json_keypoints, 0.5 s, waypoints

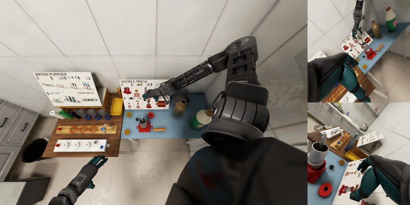R 400 -369 218, 11 -5 -99, 93 37 8, 70, tips 15 4 124, 24 90 126, 6 89 125, -10 40 66. L 385 147 311, 0 0 -100, -24 97 0, 96, tips 15 12 123, 21 -106 124, 4 -106 125, -13 -107 122. Base. Head -60 63. Camera 192 -55 917, 23 -39 -89, -87 -50 0
{"right": {"points": [386.9, -362.8, 337.6, 358.1, -385.9, 214.9, 441.5, -352.8, 222.1], "thumb": [14.8, 4.5, 124.1], "index": [24.0, 89.5, 125.6], "middle": [6.5, 89.4, 125.2], "ring": [-9.8, 40.2, 65.7]}, "left": {"points": [384.8, 146.2, 431.5, 371.5, 203.0, 311.6, 399.2, 90.4, 311.3], "thumb": [15.0, 12.0, 123.1], "index": [21.1, -105.7, 124.2], "middle": [4.0, -106.2, 125.3], "ring": [-12.6, -106.9, 121.5]}, "base": [0.0, 0.0, 0.000], "head": [-1.047, 1.101]}

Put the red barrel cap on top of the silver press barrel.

{"right": {"points": [377.6, -322.6, 298.2, 335.3, -339.7, 178.4, 418.9, -304.7, 178.1], "thumb": [14.9, 3.9, 124.9], "index": [24.0, 89.7, 125.6], "middle": [6.5, 89.6, 125.2], "ring": [-9.8, 40.2, 65.8]}, "left": {"points": [384.6, 146.2, 431.8, 371.4, 203.0, 312.0, 399.1, 90.3, 311.7]}, "base": [-0.1, 0.1, 0.000], "head": [-1.045, 1.101]}
